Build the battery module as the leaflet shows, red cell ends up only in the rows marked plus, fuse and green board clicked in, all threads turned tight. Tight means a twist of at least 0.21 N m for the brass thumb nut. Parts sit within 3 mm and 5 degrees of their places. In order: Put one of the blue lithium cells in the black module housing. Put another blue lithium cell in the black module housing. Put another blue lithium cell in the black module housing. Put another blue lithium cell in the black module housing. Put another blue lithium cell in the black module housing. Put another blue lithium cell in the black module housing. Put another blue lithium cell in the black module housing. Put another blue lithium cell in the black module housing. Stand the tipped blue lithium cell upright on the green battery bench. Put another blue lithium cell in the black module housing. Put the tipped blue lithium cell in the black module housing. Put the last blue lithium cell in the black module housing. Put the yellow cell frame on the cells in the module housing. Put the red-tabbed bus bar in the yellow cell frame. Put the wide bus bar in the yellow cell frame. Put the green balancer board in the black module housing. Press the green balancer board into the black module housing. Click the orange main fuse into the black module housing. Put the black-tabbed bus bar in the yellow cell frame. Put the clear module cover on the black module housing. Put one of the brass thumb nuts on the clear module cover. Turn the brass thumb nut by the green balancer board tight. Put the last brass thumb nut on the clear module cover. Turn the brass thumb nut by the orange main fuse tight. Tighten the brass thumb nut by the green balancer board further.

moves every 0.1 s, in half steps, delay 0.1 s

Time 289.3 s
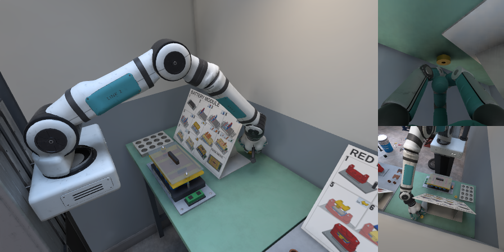C529 R559653455513585551459457581025t500510632i486510617m518525646r512482591l471490647e481529398

hold
R496508502
R495516506t500508490
R495518508
R495516506t500509491
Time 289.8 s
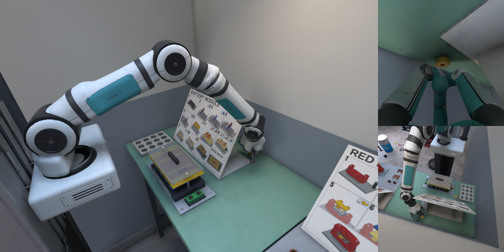C529 R558655456513585551459457581025t500509632i486510617m518525646r512482591l471490647e482531399

R494516501502502500500t500509491
R496514502
R498510500
R498508500
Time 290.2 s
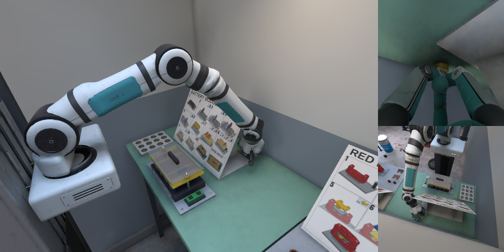C529 R558659457513585552460457581025t500509632i486510617m518525646r512482591l471490647e482533399

Rt500508491
R498500498
hold
hold
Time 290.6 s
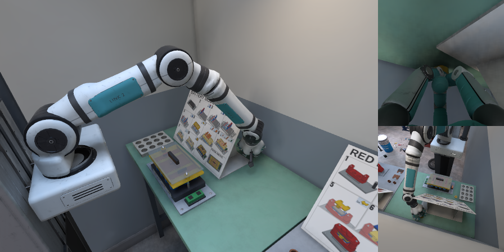C529 R558660457513585552460457581025t500510632i486511617m518525646r512482591l471490647e483534399

Rm495493500l508503500
Rm495493501l508503501
Rt500508491m495493501l509503500
Rm496494500l507502499
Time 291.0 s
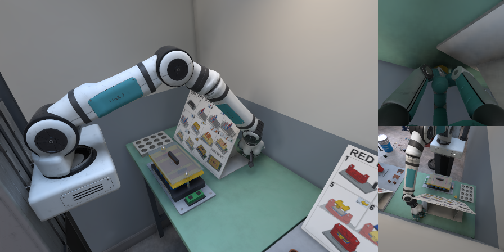C529 R558660457513585552460457581022t500510632i486511617m515521647r512482591l475492647e483534399

Rm497496499l510503498
Rm496494498l512503497
Rm494491496l513503496
Rm492488494l515504493
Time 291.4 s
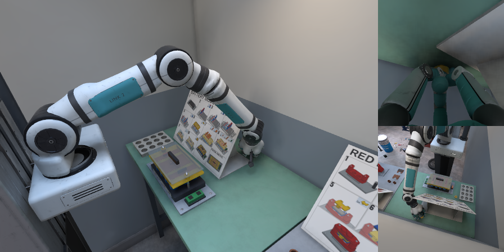C529 R558659457513584552460457581019t500509632i486511617m513518648r512482591l480494648e483533399

Rm489486492l515504492
Rm488487491l514503492
Rm487487491l513504493
Rm486488491l512505493
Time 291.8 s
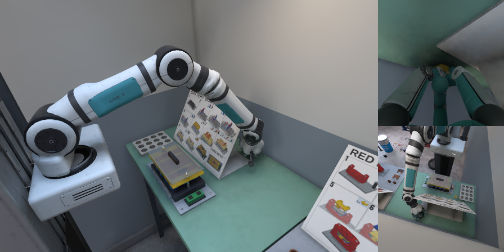C529 R558659457513584552460457581019t500510632i486510617m513516648r512482591l481493648e482533399

R498500496m485489491l512506493
R499488494l512507493
R501474488
R507468471
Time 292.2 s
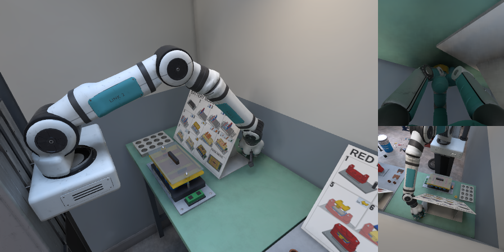C529 R558658457513585552460457581018t500510632i486510617m511516648r512482591l480491648e482532399

R513472449
R520486424
R526500404
R527510396
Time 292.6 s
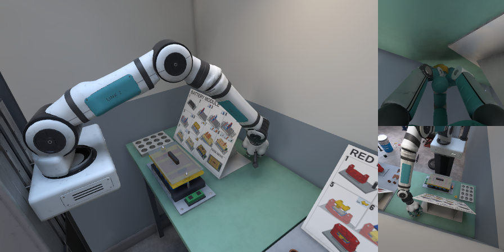C529 R561654447513585552460457581018t500510632i486510617m511516648r512482591l480491648e483529393

R524514400
R518512419
R512510443
R507504471
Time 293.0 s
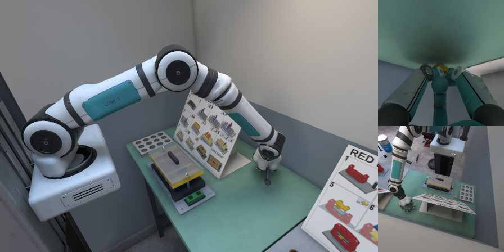C529 R566657426513584552460456581018t500510632i486510617m511516648r512482591l480491648e486531382

R501500490498500500500
hold
hold
hold
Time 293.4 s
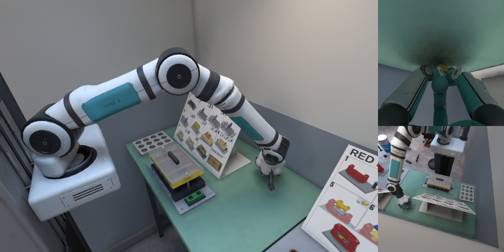C529 R567658422513585551460457581018t500510632i486510617m511516648r512482591l480491648e487532381

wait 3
R498496500
hold
hold
R498498500
R498500500
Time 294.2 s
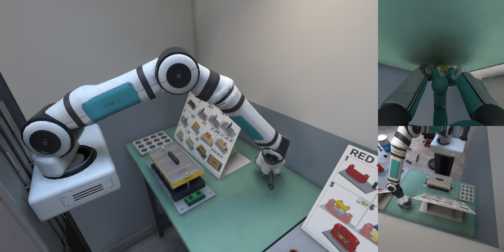C529 R567658423513585551460457581018t500510632i486510617m511516648r512482591l480491648e487532381

R498506500
R498510500
R498510500
R498506498
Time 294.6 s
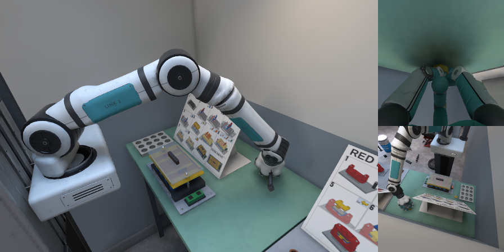C529 R567659423513585551460457581018t500510632i486510617m511516648r512482591l481492648e487534381

hold
R498504500
hold
R498498500500500500500
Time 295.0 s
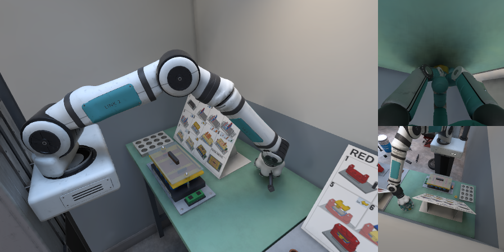C529 R567659423513585551460457581018t500510632i486510617m511517648r512482591l480493648e487534381

hold
hold
hold
hold
hold
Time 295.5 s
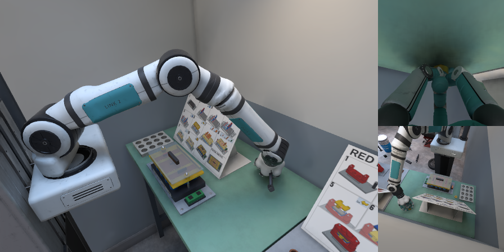C529 R567659423513585551460457581018t500510632i486510617m511516648r512482591l480492648e487534381

Rm502503500l497499500
Rm505507499l492497499
hold
R498498500m505507499l492498499
Rm504505500l495499500
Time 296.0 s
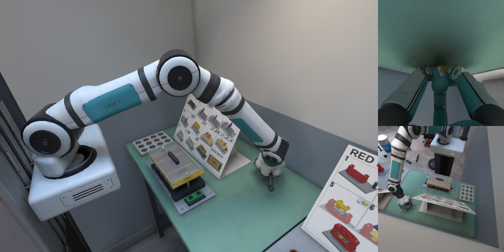C529 R567659423513585551460457581023t500510632i486510617m515522647r512482591l474490647e487534381

Rm502502500l498500500
Rl500501500
hold
hold
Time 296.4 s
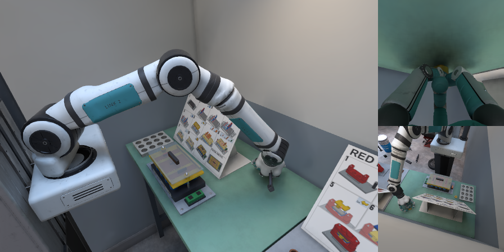C529 R567659423513585551460457581025t500510632i486510617m518525647r512482591l471490647e487534381

R496484496
R495468491
R497452492
R497446494
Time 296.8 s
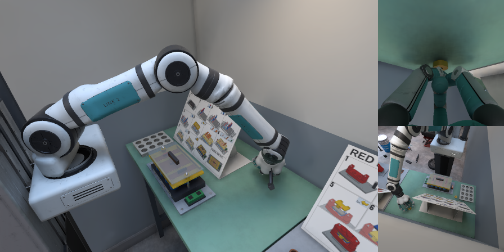C529 R566654421513585551460457581025t500510632i486510617m518525647r512482591l471490647e486529380

R498454498t500508491
R498468500
R498482500
hold
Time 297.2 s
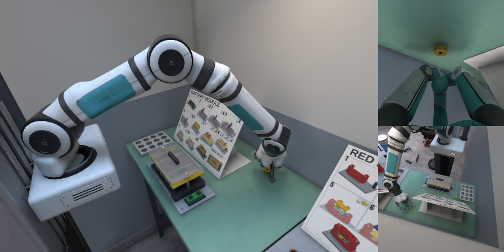C529 R566647421513585551460457581026t500510632i486510617m518525647r512482591l471490647e484524380

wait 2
Rt500503496i503497506m502502501r499503508l497499501
Rt500482511i522491523m510513505r493511531l484495505
Rt500443522i560479536m522531505r465550559l464488505
Rt500415514i579470530m530541500r444579553l452485500
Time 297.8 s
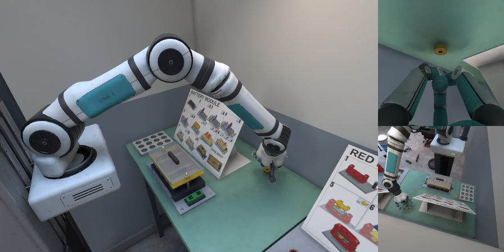C529 R566647421513585551460457581024t500498640i495507629m524532650r510485607l462487650e484524380

Rt500429503i573472511m525535495r444579526l459487495
Rt500454492i552479495r462553499
Rt500480494
Rt500491497
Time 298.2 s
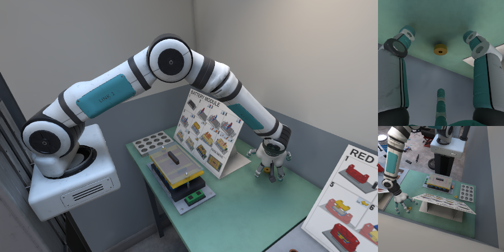C529 R566647421513585551460457581154t500415648i578475650m551571648r451567649l417473647e484524380

Rt500497499
Rt500504500i500500499m500499500r500500499l501500500
R498498500494494497500t500514500i496501500m497496500r502497500l505501500
R496500500488486495500t500514500i493502500m495493500r504494500l508503500
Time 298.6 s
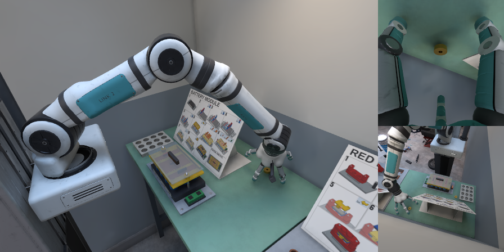C529 R566647421513585551460457581158t500411647i585472647m552572647r448572647l415472647e484524380

R494500501486484495500t500510500i491503500m494492500r506492500l509503500
R494502501485484494500t500505500i490503500m494492500r506491500l509503500
R496502500485482494500t500503500i490503500m494492500r506491500l510503500
R494502499485482494500t500503500i490503500m494492500r506492500l510503500
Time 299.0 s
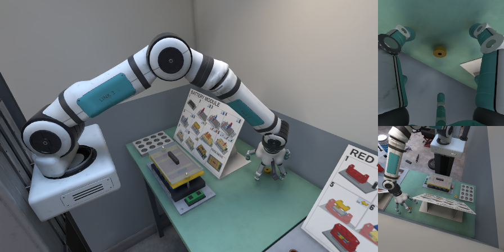C529 R565647421511589544450467580137t500426647i574476647m546563647r454563647l426476647e483523382

R494502501486482497500t500504500i490503500m494491500r507491500l510503500
R494500501486482497500t500505500i490503500m494491500r507491500l510503500
R494502499484482496500t500506500i490503500m494491500r506491500l510504500
R496502502484482496500t500507500i490504500m493491500r506491500l510504500
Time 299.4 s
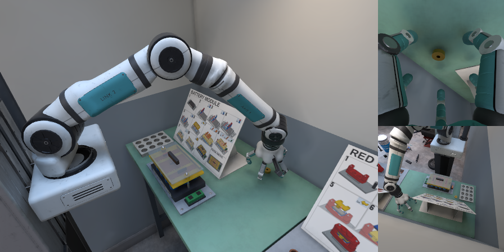C529 R564648421508593536438477575117t500431647i562479647m538553647r462553647l438480647e483524384

R496502502484482496500t500508500i490504500m493491500r507491500l511504500
R496502502486482497500t500508500i490504500m493491500r507491500l511503500
R498502502486482499500t500508500i489503500m493491500r507491500l511503500
R500502502486482499500t500508500i489503500m493490500r507490500l511503500
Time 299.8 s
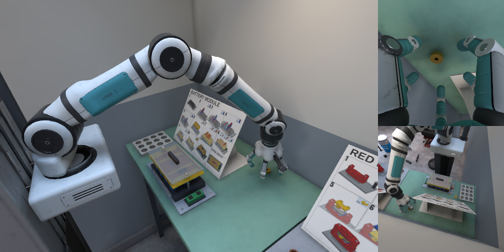C529 R564649421506597525426487567090t500441647i549484647m529541647r471541647l452484647e482525388

R502502504486482499500t500510500i488504500m493490500r507490500l511504500
R501502506484480500500t500511499i489504499m493490499r507490499l512504499
R503502506484480500500t500511499i489504499m493491499r507490499l512504499
R505502507486482501500t500511500i489504500m497495500r503495500l510503500
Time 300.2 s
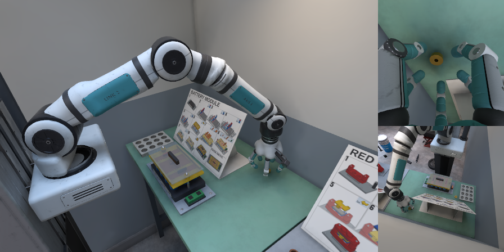C529 R564650422503599515417495556063t500454647i536488647m521529647r479529647l465489647e483528392

R505502507486482501500t500511500i495502500m497496500r503496500l505501500
R507502509486480501500t500511500i495501500m497496500r503497500l504501500
R507502509488482503500t500508500i498500500m499499500r501499500l501500500
R507502507490484503500t500506497i487504495m493490495r507490495l512504495
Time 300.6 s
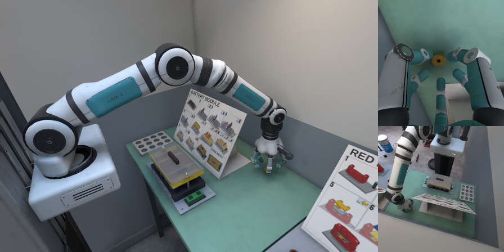C529 R566651424501600506411499546047t500466647i529491647m518524647r482524647l472491647e484532395

R504500502492490501500t500501500i499501500m499499500r500499500l501501500
R500498500t500502501r500500501l499500501
Rt500508497i491503495m495493496r505493496l509503496
Rt500499501i502499501m501502501r499501501l498499501
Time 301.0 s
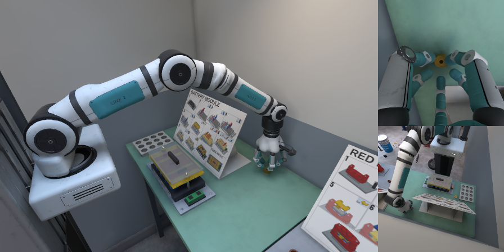C529 R567652425500600500408500539038t500470646i524493646m515521646r485521646l476492646e484536397

R498500498t500499501i502499501m501501501r499501501l498499501
R498514498i507498503m504505503r496505503l493498503
R498528498r498503501
R498532498502500498500t500501500
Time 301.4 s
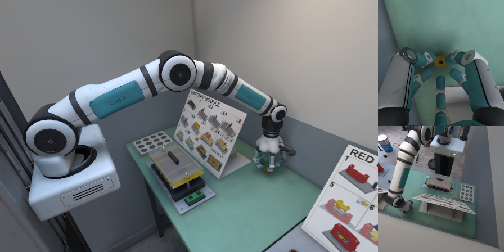C529 R567654425500600500408500539038t500472647i525492646m515521646r484521646l475492646e485538397

R498526498
R496514498
R498502498
hold
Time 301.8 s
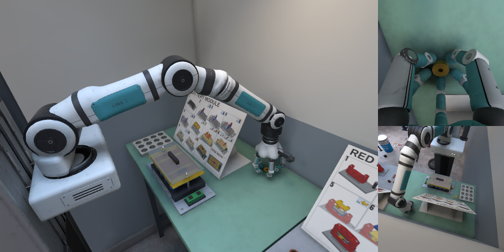C529 R567659424500600501408500539039t500473647i526492646m516522647r484522646l474492647e485540397

hold
Rt500501500i499500500m499499500r501499500l502500500
Rt500505500i496501500m497496500r503496500l505501500
Rl505502500
Rt500505500i495501500m497496500r503496500l505502500
Rt500505500i495501500m497496500r503496500l505502500
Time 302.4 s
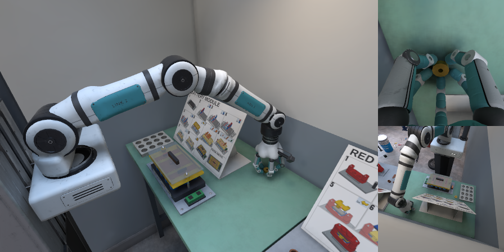C529 R567659424500600501408500539031t500477647i523493647m514519647r486519647l478493647e485540397

Rt500505500i495501500m497496500r503496500l505502500
Rt500500499i500500499m499499500r503496500l501500500
Rt500505497i493502496m496494496r504495496l507502496
Rt500510495i487504493m492489493r508489493l514504492
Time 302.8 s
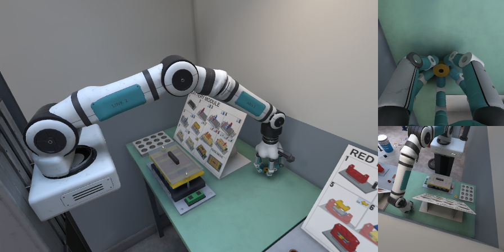C529 R567658424500600501408500539027t500478647i521493647m513517648r488517648l480494648e485540397

Rt500514493i481506490m488484489r511485489l519506488
Rr510486490l518506489
R496480498m489485490
R491460493498498502500l517506490
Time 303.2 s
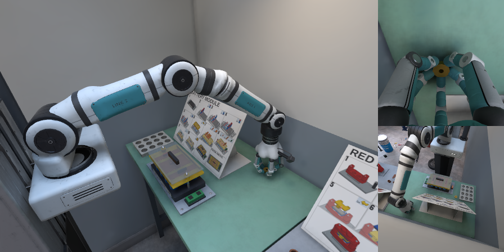C529 R567659424500600501408500539024t500480646i520494646m512516646r488516646l482494646e485540397

R470444483498492502500
R445442472500486500500
R427444464500482500500
R416452461500480502500
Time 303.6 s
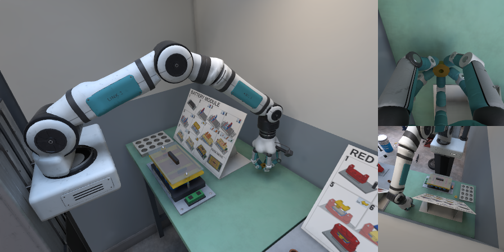C529 R559647420500600500405500532024t500480646i520494646m512516646r489516646l482494646e479521394

R411460463500480502500
R409464464500480500500
R407466468500480500500
R404466472500480502500
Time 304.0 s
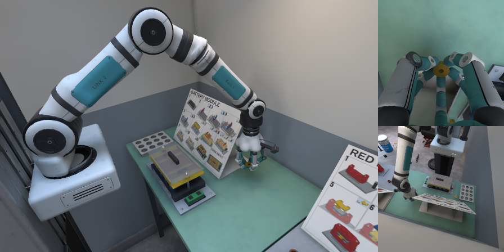C529 R540639413501600500402501518024t500480646i520494646m512516646r489516646l482494646e468503390

R402468478500482502500
R402470480500484502500
R402472480500484502500i482504490
R402472480500482502500
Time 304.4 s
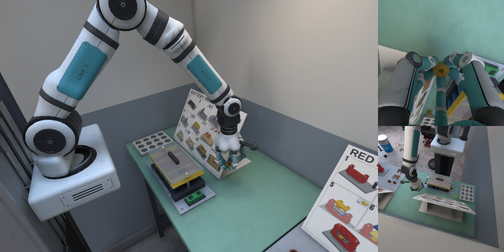C529 R521633409500600500400500506024t500480646i520494646m512516646r489516646l482494646e458493388

R402474480500482502500
R402476480500484502500
R401482482500484500500
R407488482500484500500
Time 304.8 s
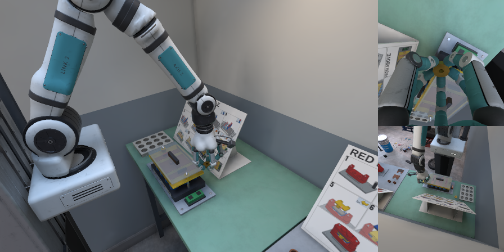C529 R497628405500600500400500492024t500480646i520494646m512516646r489516646l482494646e440481383

R425496484500488502500
R447500488500492502500
R471502493
R490500497500498502500
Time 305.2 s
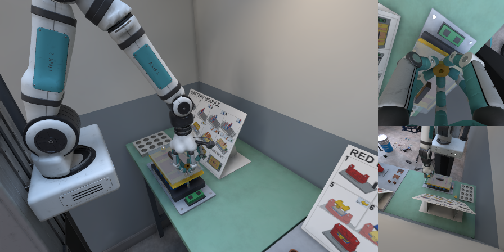C529 R483627402500600500401500483024t500480646i520494646m512516646r489516646l482494646e433478382

hold
R500498498
hold
hold
